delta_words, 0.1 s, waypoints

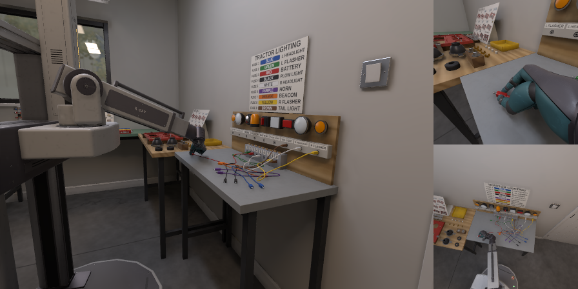R -144 277 1287, -49 78 38, 50 -10 86, 0, tips 19 41 121, 18 62 122, 7 32 69, -8 29 64, -17 31 56. Base. Camera 1074, 0 17 99, 100 -2 0

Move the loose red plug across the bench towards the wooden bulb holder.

R down 3 open 1t500499500i497501500m500501502l500500501 B500500500
